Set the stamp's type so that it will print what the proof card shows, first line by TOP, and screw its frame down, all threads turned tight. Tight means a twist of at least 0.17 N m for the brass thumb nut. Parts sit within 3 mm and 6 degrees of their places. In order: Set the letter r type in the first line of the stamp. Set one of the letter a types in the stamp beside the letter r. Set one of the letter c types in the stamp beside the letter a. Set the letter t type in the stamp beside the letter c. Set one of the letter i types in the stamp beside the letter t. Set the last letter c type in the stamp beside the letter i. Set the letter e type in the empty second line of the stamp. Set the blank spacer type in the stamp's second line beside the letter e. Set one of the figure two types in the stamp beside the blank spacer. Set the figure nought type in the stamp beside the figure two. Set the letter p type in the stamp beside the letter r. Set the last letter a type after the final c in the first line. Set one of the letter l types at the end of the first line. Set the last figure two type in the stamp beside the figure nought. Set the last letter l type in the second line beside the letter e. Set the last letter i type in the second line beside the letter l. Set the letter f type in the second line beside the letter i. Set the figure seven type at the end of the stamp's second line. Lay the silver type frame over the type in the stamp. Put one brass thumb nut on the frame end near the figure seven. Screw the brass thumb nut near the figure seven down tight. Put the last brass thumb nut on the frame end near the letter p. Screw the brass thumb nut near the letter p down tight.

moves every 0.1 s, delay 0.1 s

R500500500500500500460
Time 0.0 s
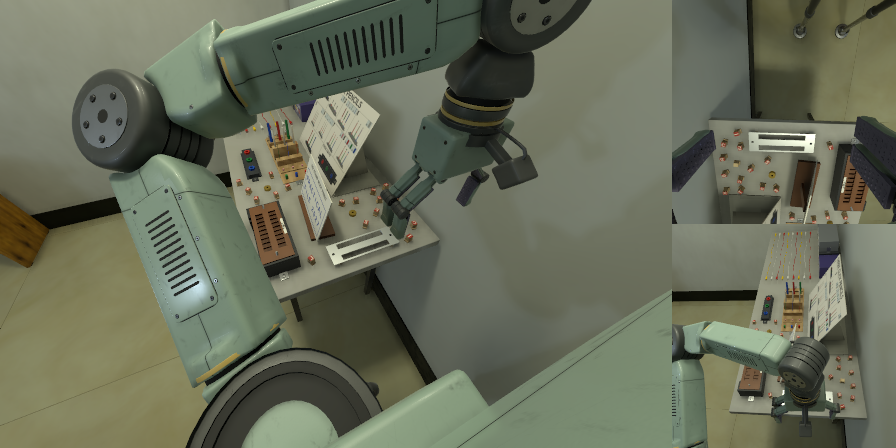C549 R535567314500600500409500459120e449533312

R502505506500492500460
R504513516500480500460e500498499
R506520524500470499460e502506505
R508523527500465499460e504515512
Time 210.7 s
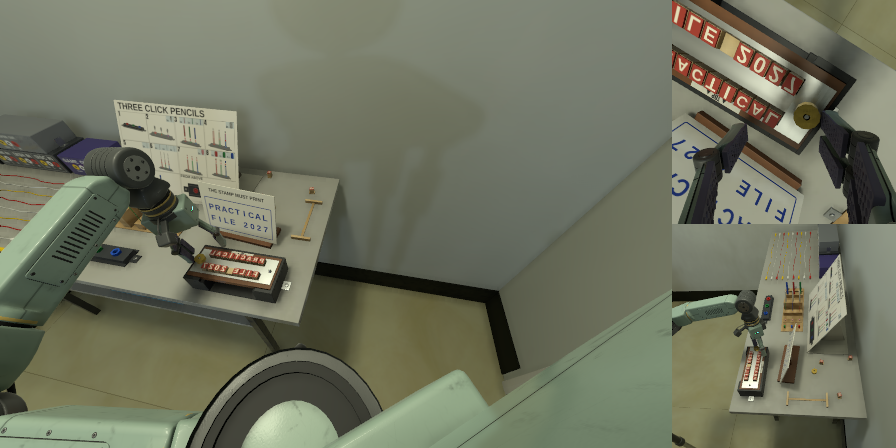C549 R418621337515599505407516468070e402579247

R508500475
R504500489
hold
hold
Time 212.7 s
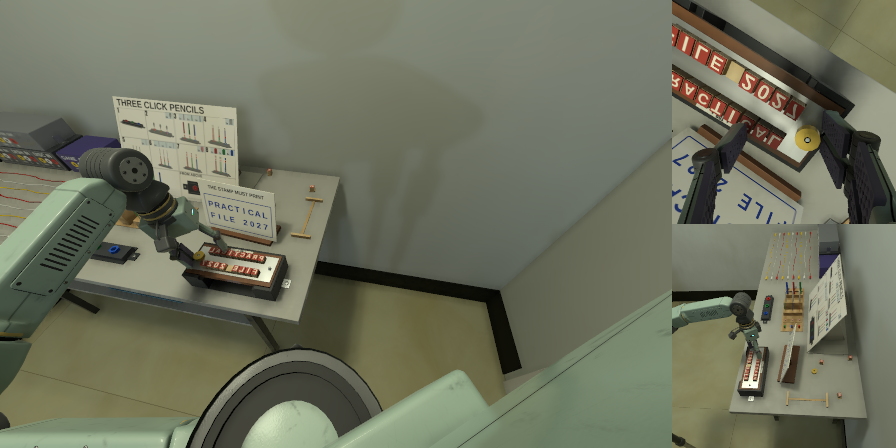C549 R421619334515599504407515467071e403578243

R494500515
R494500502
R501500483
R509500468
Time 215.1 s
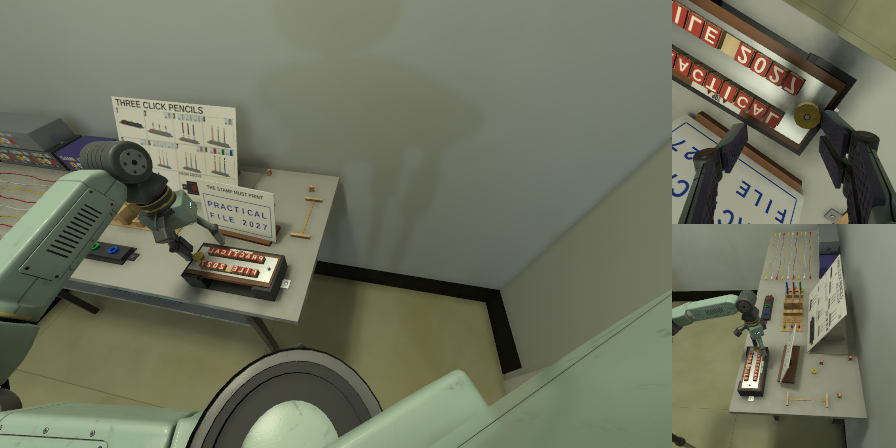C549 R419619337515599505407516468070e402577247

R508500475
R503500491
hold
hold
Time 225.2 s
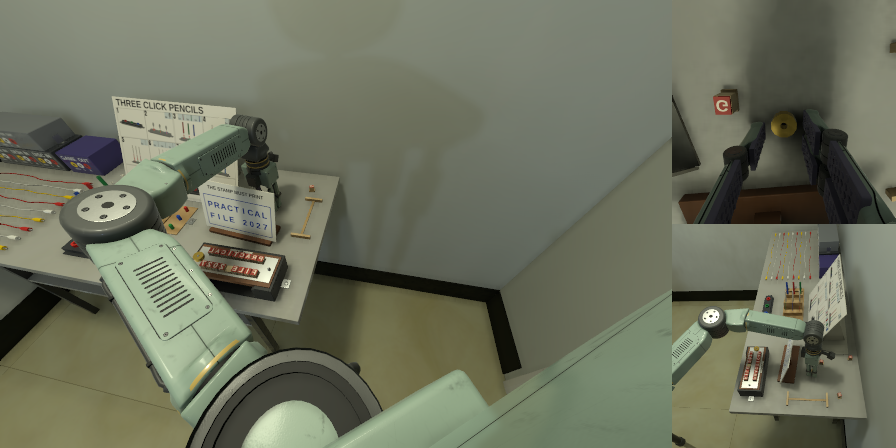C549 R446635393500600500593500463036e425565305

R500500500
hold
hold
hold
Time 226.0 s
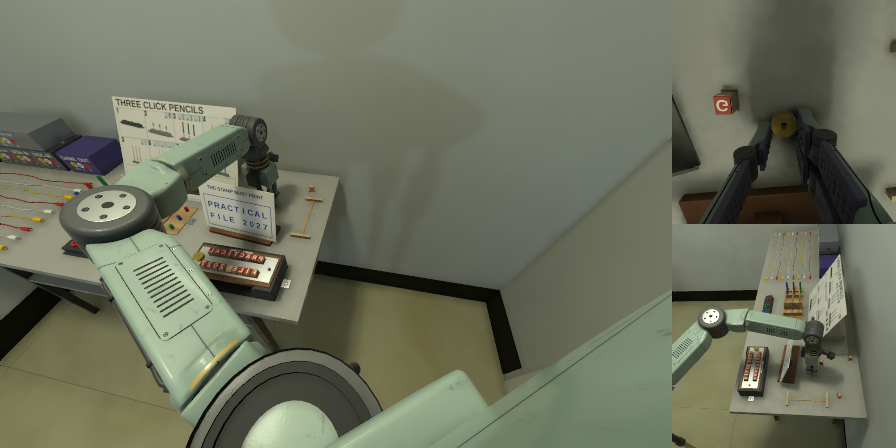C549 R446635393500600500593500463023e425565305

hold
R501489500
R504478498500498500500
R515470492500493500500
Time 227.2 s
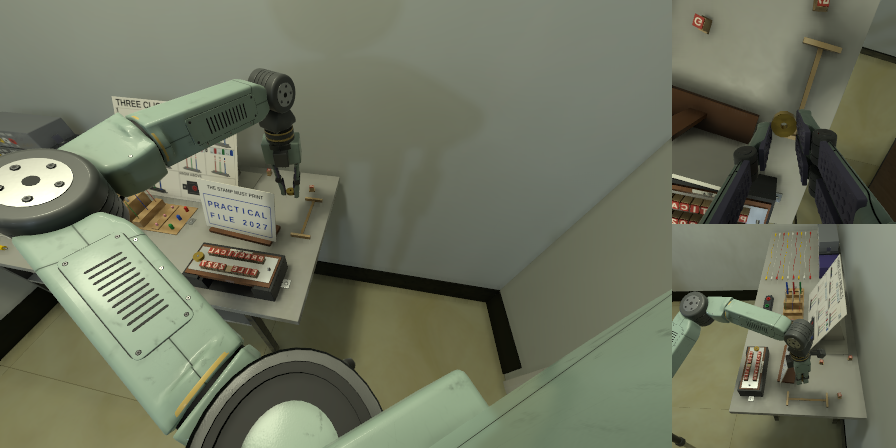C549 R469605375500600500599500511023e425547298

R505491465500468500500e487498478
R499496461499465499500e483502473
R496497458499464499500e483501469
R493496460499469499500e486495467
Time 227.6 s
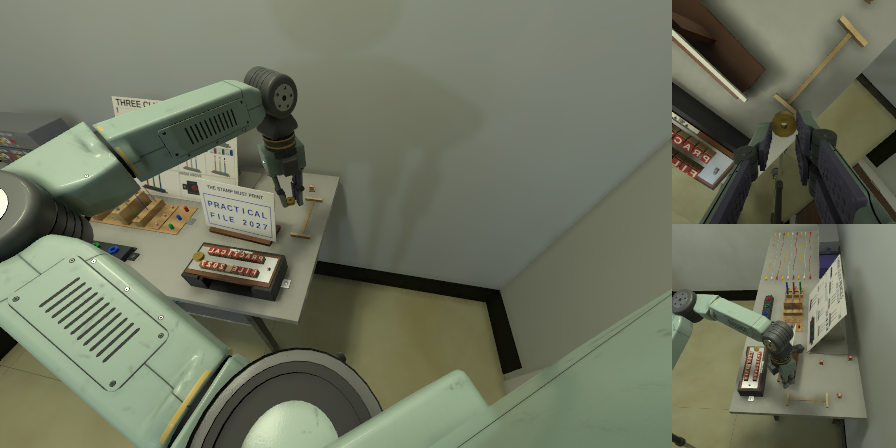C549 R471602360500600501583500555023e419546288

R492497463499475500500e488494467
R490505461499477500500e484510469
R487514456499476500500e481516462
R485524453499476499500
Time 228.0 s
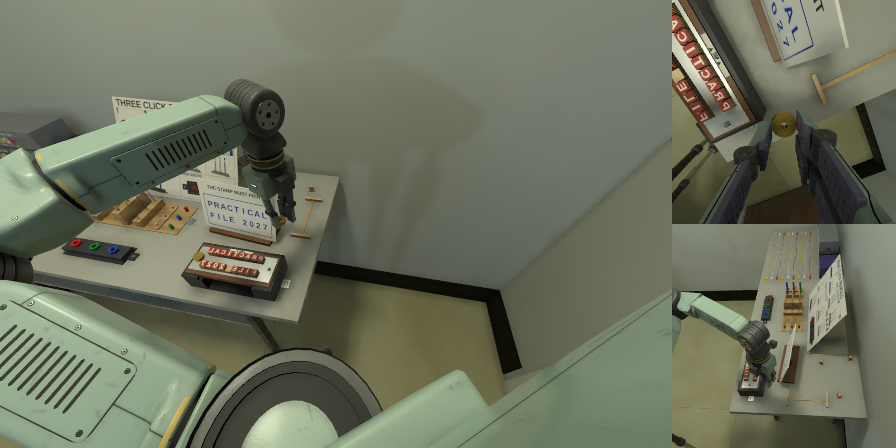C549 R468602343499600501556500583023e413547274

R486529454499478499500
R490527463499483500500
R493520475500488500500
R496511487
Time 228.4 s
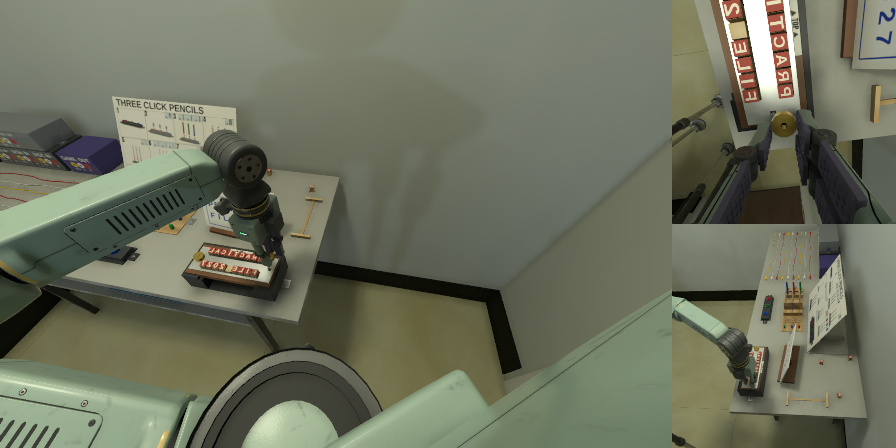C549 R463613326500600500531500595023e407551256

hold
R500500500499500500500
hold
Re499496502
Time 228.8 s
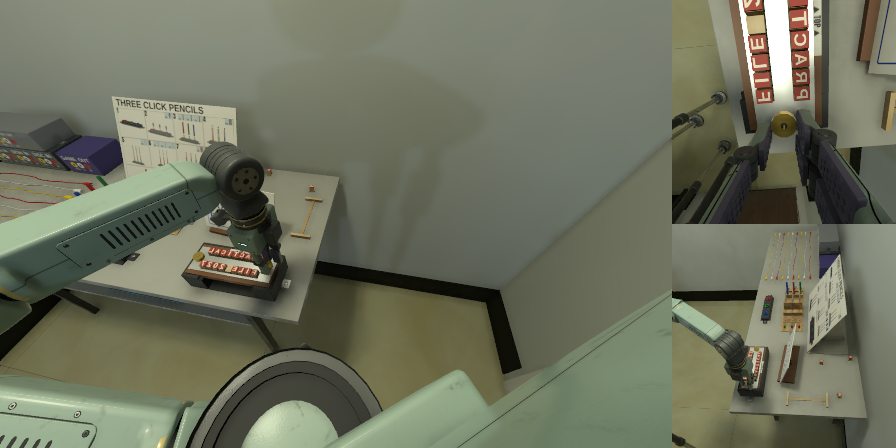C549 R462615323500600500527500596023e406552252

R500502501
R501505501
hold
hold
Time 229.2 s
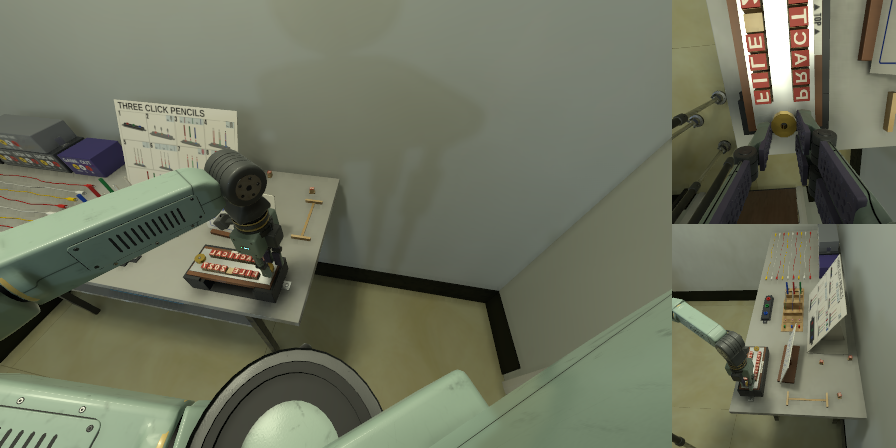C549 R462619324500600500527500596023e406553253

hold
hold
R500501500
R500503500
R500503500
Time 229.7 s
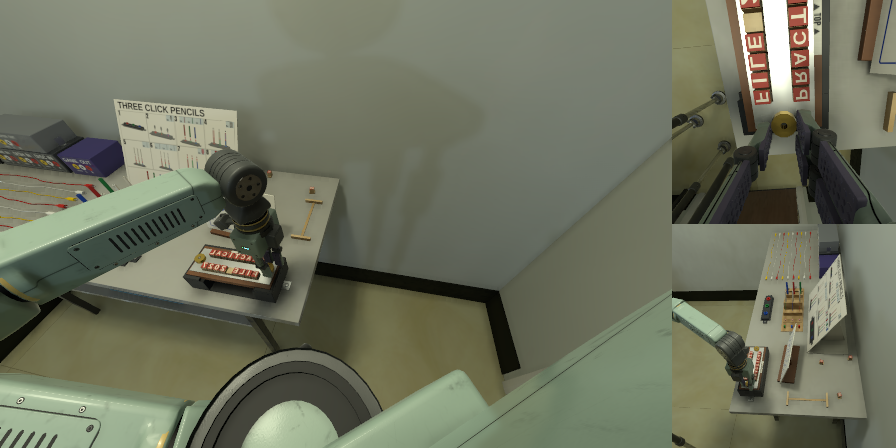C549 R462619324500600500527500596023e406553253

R500503500
hold
hold
hold
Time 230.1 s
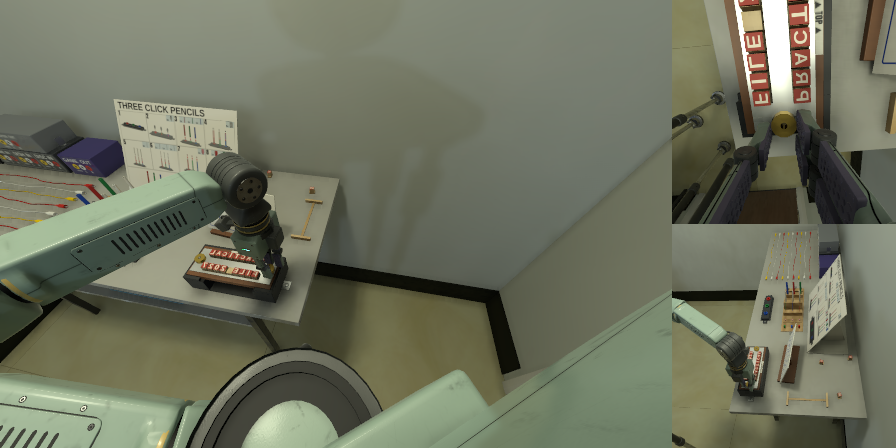C549 R462620324500600500527500596023e406554253

R500501500
R500503500
R500503499500505500500
R500503499500512500500
R500502499500520500500
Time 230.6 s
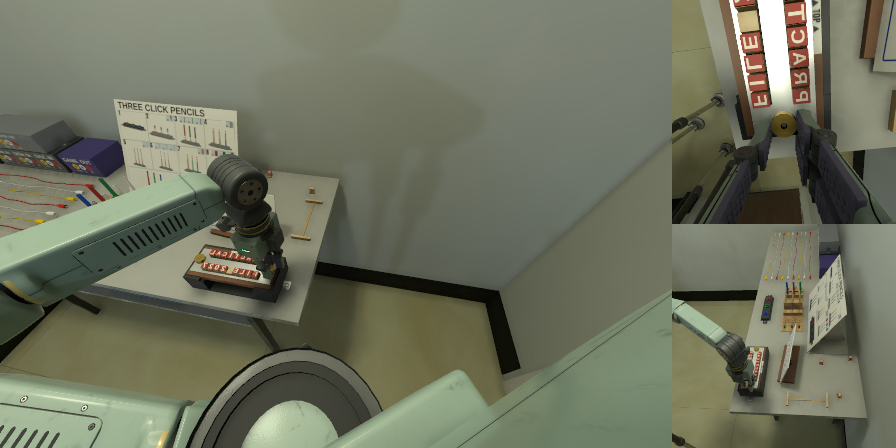C549 R462621324500600500532500595023e406554253

R500503498500526500500
R499502498500529500500
R499502499499526500500
R500502499499517500500
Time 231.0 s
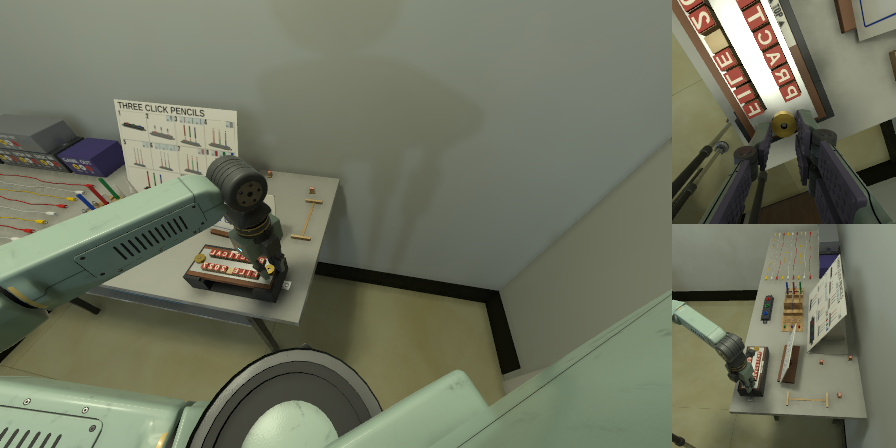C549 R462621323500600500564500577023e405557253

R500502500500507500500
hold
hold
R500502500500500500510
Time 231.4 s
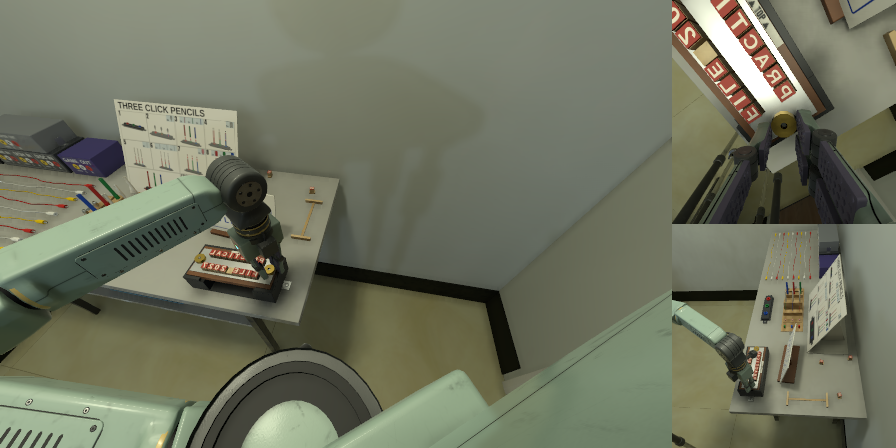C549 R462621323499600500571500570023e405558253

R500502500500500500508
hold
hold
R500498500500501500500
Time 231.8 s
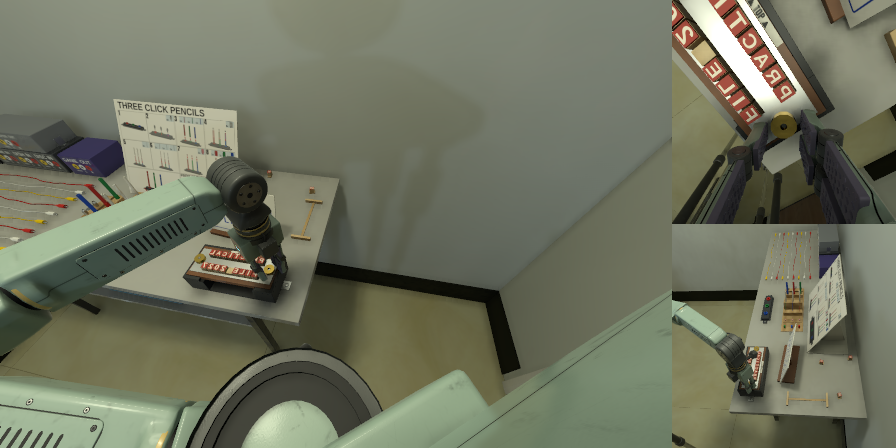C549 R462621323500600500571500570031e405559253

R499492501500505500500
R498486503500512502539
R496488506500524504500
R495495509499535506500e500504513
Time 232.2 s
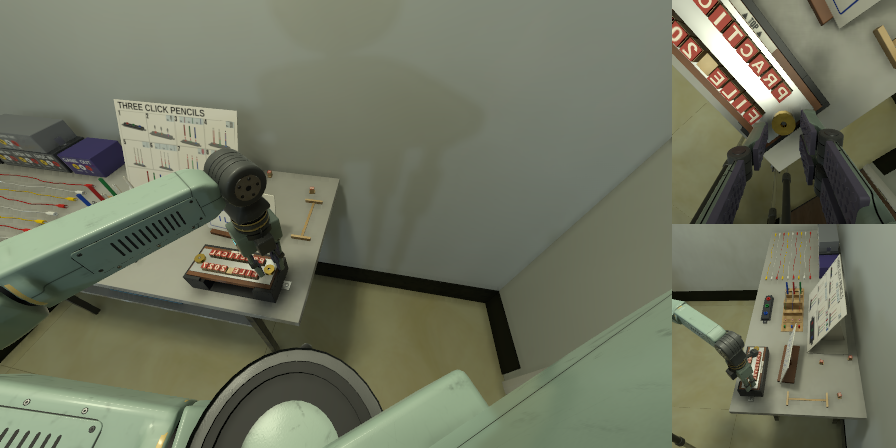C549 R461617324498600500580502560032e405557254

R494500511499541507500
R494501510498541507500
R494501509497537507500
R495503508497533506500
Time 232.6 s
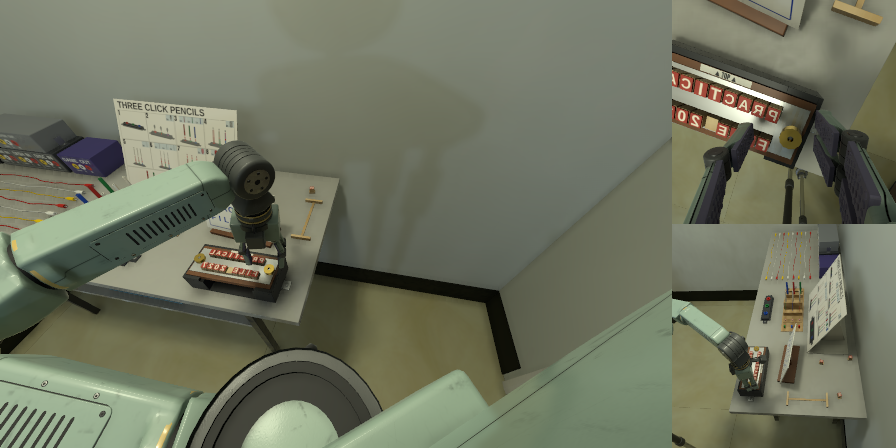C549 R459617328489599502599511507064e405559259

R497508505498521504500
R499512502499509502500
R500509500
hold
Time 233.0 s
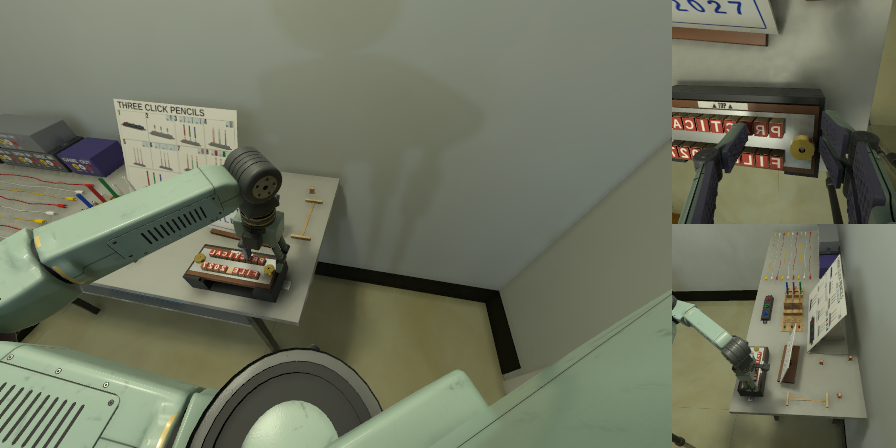C549 R457620330484599502597516481070e406560262

hold
R500500500
hold
R495501501
R491500500501499500500
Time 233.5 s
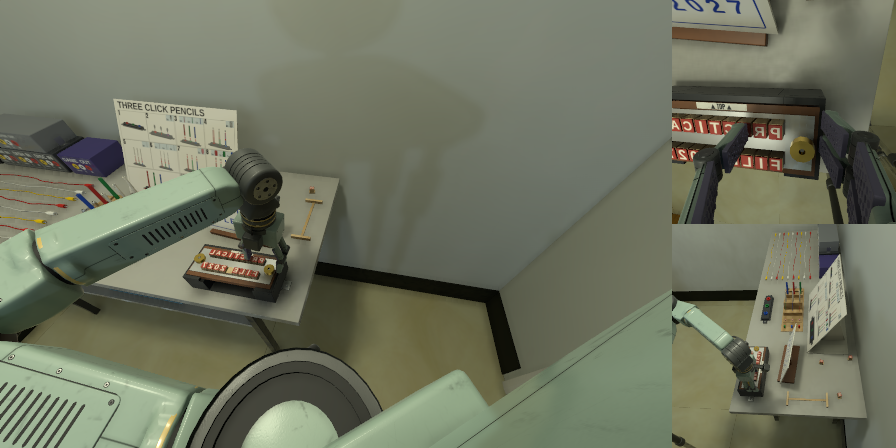C549 R457620330484599503597516481070e405560262

R492500492
R493500483
R492500477
R493500478
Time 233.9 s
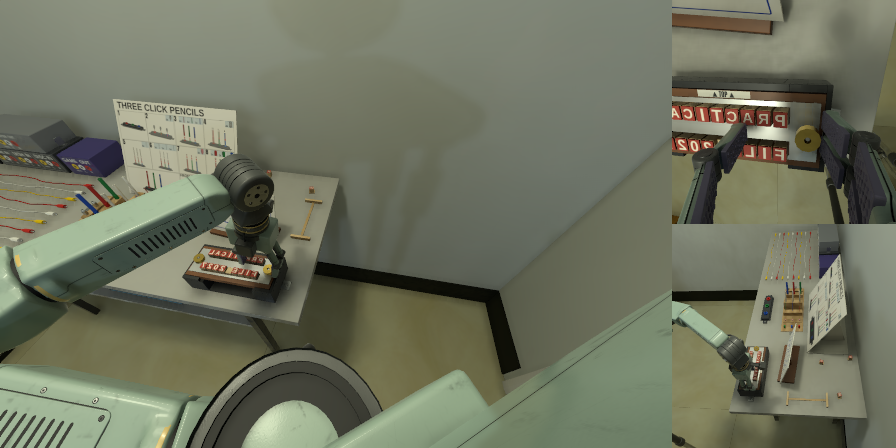C549 R455621325485599504597515482071e404561257

R498500485
R504500496
R508500516
R509500533
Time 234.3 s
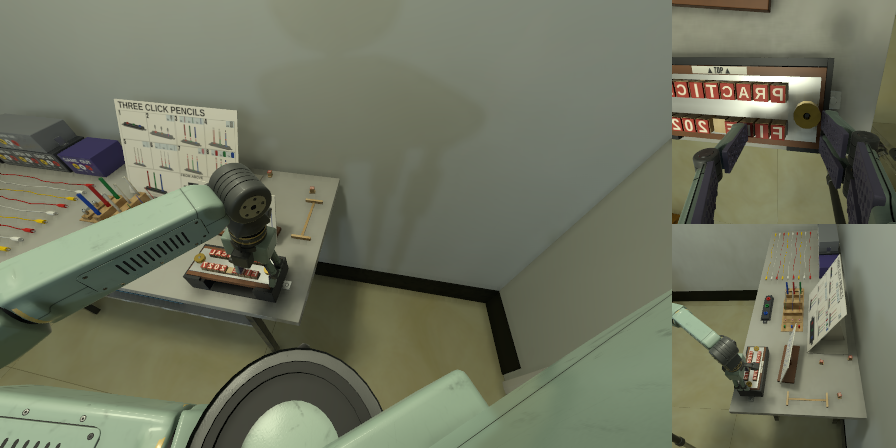C549 R456621322484599504597516482070e404561251

R501500527
R494500511
R491499492
R492500481e496506478
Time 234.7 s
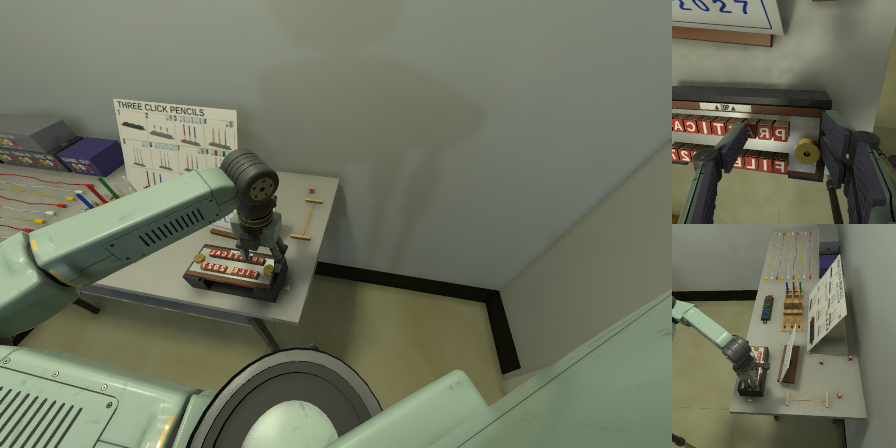C549 R456621330485599503597516482071e405560261

R492500476
R493500477
R498500484
R504500495
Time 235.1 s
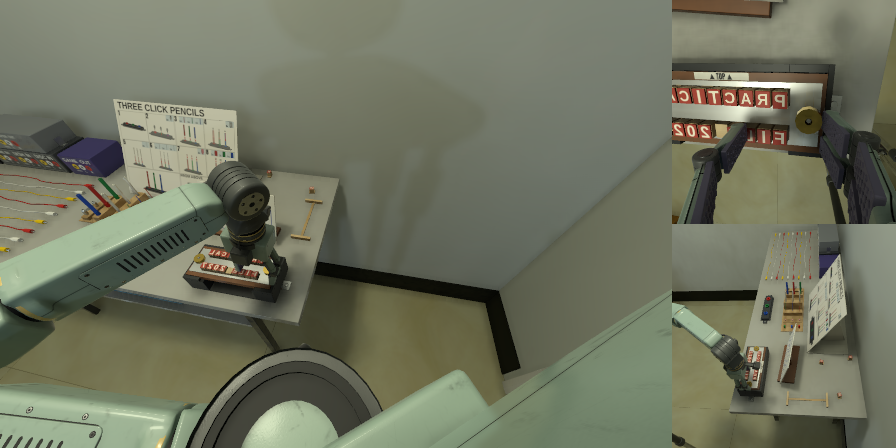C549 R454621321485599504597515482071e404562252

R508500516
R508500533
R501500527
R494500510
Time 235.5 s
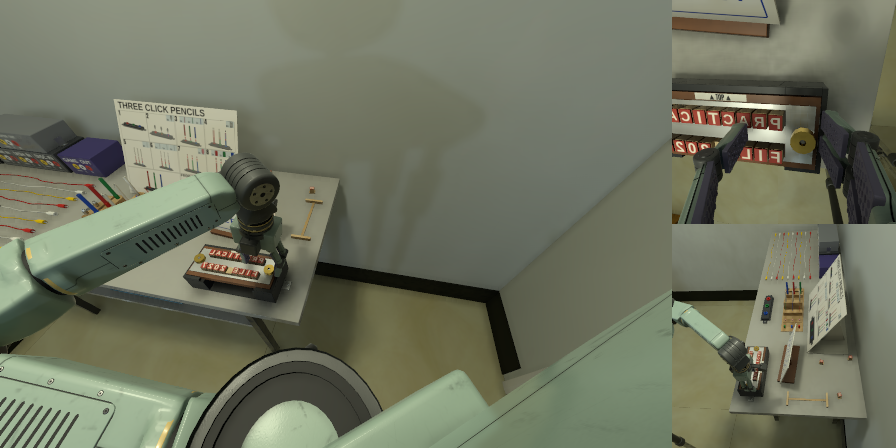C549 R457621329484599503597516482070e405561259

R492500491
R492500481
R492500477
R493500477
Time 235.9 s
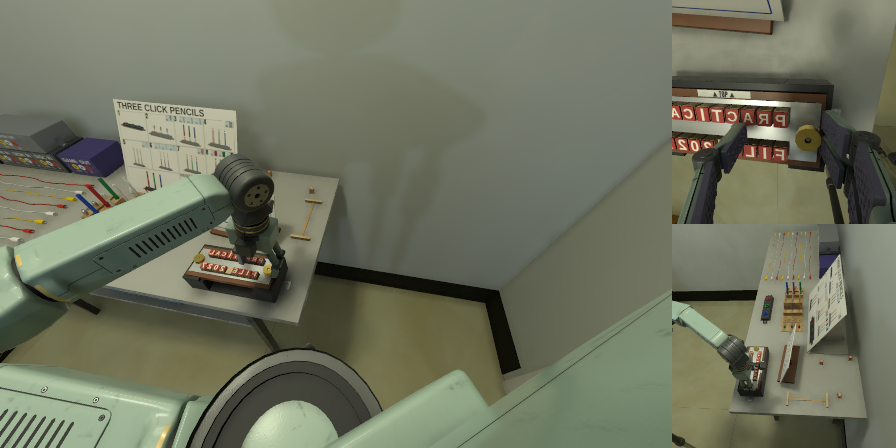C549 R455621325485599503597515482071e404561257

R498500484
R504500495
R508500516
R509500532
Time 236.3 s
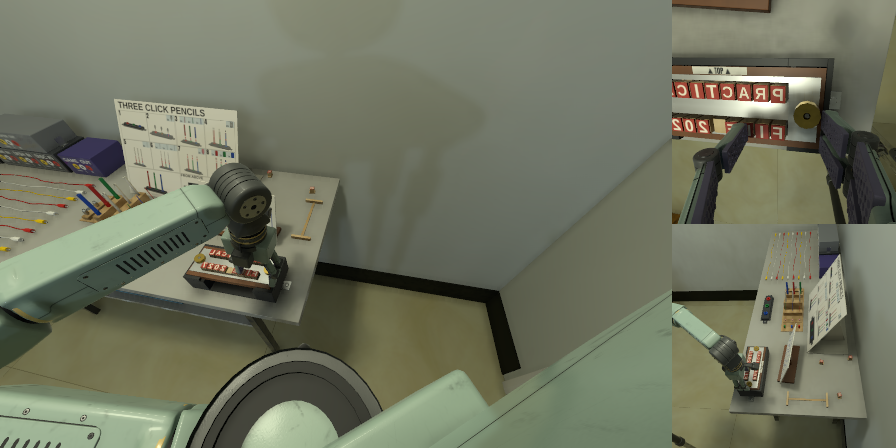C549 R455621321484599504597516482070e404561251

R501500528
R493500511
R491500492
R492500481
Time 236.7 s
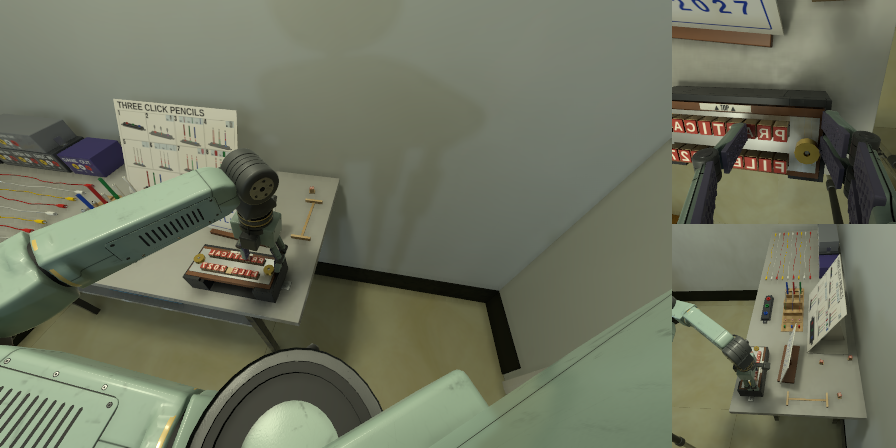C549 R456621330485599503597516482071e405560261

R492500476
R493500477
R498500484
R504500495
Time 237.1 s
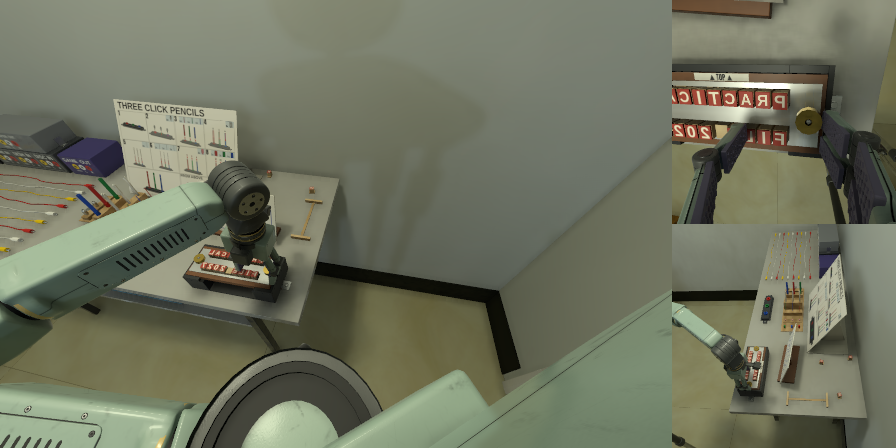C549 R454621321485599504597515482071e404561252

R508500516e501500523
R509500532
R506501526
hold
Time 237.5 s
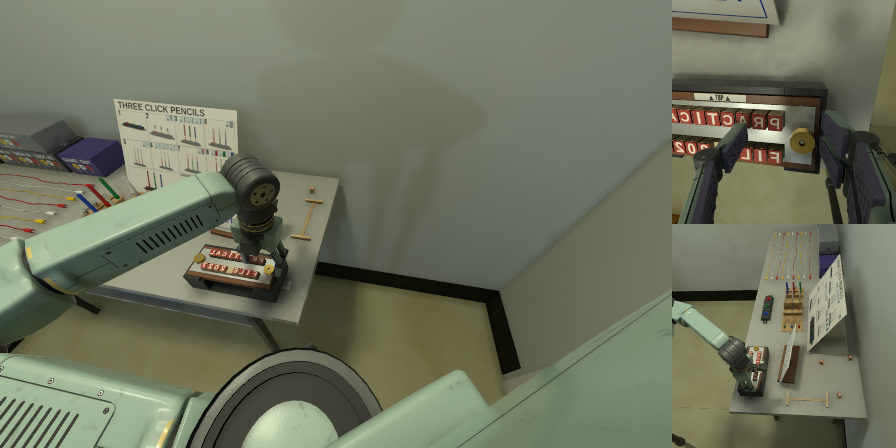C549 R457621329484599503597516482070e405560259

R500499500
hold
hold
R495500501
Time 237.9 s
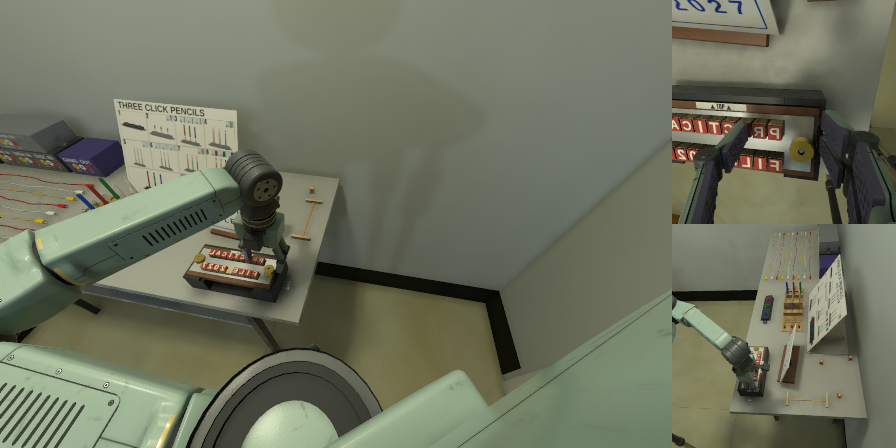C549 R457621330484599503597516482070e405560262

R491500500
R491500491
R493500482
R492500476
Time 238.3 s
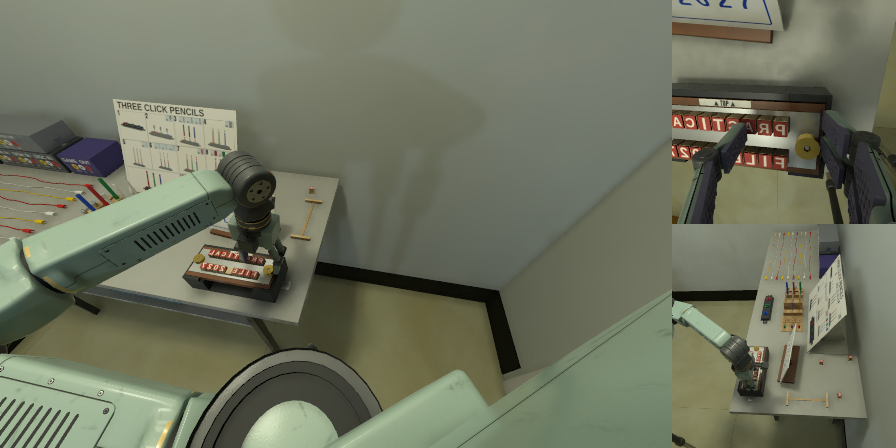C549 R455621328485599503597515482071e405561259

R493500478
R498500484
R504500496
R508500517
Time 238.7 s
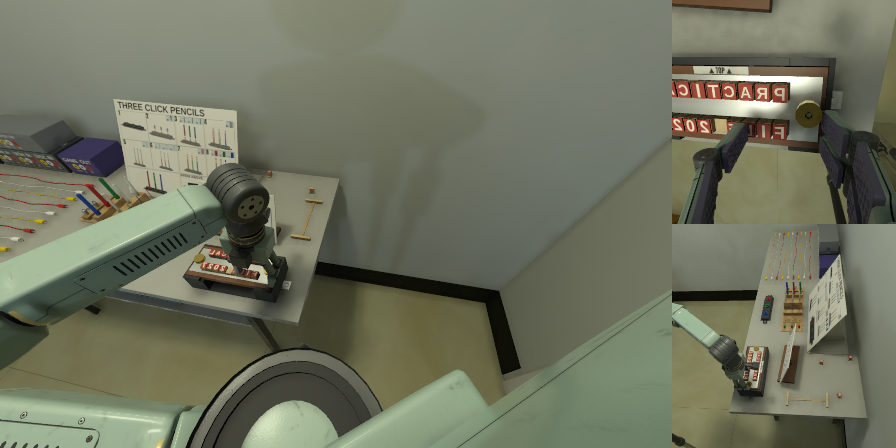C549 R454621320485599504597516482070e404561250

R509500533
R501500527
R493500510
R491500492
